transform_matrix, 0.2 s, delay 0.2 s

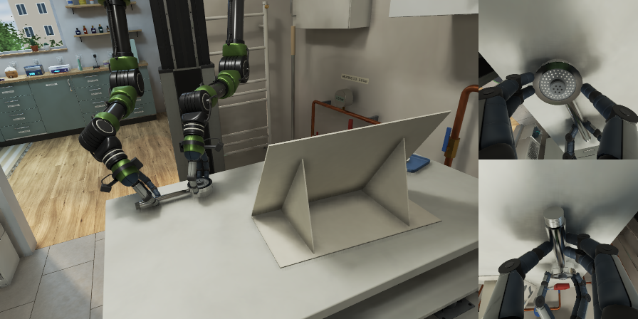R 541 -186 22, -6 47 -88, -99 -14 0, 16, tips 0 -17 145, 12 18 146, -12 15 145. L 521 -48 39, 0 -1 -100, 93 -36 0, 70, tips 0 44 144, 12 -44 145, -12 -43 145. Base. Camera 1327 -82 480, -89 18 -43, 23 97 -8
right matrix: 0.129 -0.990 -0.064 0.541 -0.873 -0.143 0.467 -0.186 -0.471 -0.004 -0.882 0.022; gripper: 0.016; thumb: 0.000 -0.017 0.145; index: 0.012 0.018 0.146; middle: -0.012 0.015 0.145
left matrix: 0.364 0.932 -0.003 0.521 0.932 -0.364 -0.007 -0.048 -0.008 0.000 -1.000 0.039; gripper: 0.070; thumb: 0.000 0.044 0.144; index: 0.012 -0.044 0.145; middle: -0.012 -0.043 0.145
base: 0.000 0.000 0.000

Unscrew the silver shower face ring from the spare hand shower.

right matrix: 0.129 -0.990 -0.064 0.541 -0.873 -0.144 0.466 -0.186 -0.471 -0.004 -0.882 0.022; gripper: 0.001; thumb: 0.000 -0.005 0.140; index: 0.012 0.005 0.142; middle: -0.012 0.006 0.142
left matrix: -0.104 0.995 -0.012 0.520 0.995 0.104 -0.002 -0.047 -0.001 -0.012 -1.000 0.039; gripper: 0.054; thumb: 0.000 0.033 0.143; index: 0.012 -0.034 0.146; middle: -0.012 -0.035 0.146
